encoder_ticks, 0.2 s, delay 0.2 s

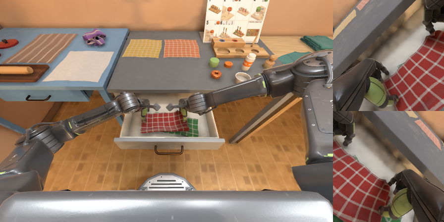R joints 96 28 -127 111 -138 53 -82, 463 -86 752, -8 0 -100, 98 15 -8, 38, tips 15 10 124, 15 83 126, 6 43 74, -10 40 66, -22 39 59. L joints 47 37 -66 111 31 -78 57, 464 109 748, -9 0 -100, -98 15 9, 38, tips 15 -11 124, 15 -84 125, 7 -44 75, -10 -40 66, -21 -39 60. Torso joints 345. Base. Head 0 54. Camera 95 0 1303, 58 0 -82, 0 -100 0
3137,2370,607,3306,483,2656,1112,38,15,10,124,15,83,126,6,43,74,-10,40,66,-22,39,59,2583,2471,1295,3310,2402,1160,2701,38,15,-11,124,15,-84,125,7,-44,75,-10,-40,66,-21,-39,60,345,0,0,2048,2047,2668

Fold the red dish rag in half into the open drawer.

3146,2370,610,3302,497,2654,1102,41,15,8,124,15,85,126,6,43,74,-10,40,66,-22,39,59,2591,2470,1300,3308,2412,1155,2696,41,15,-9,124,15,-85,125,6,-44,75,-10,-40,66,-21,-39,60,345,0,0,2048,2048,2667
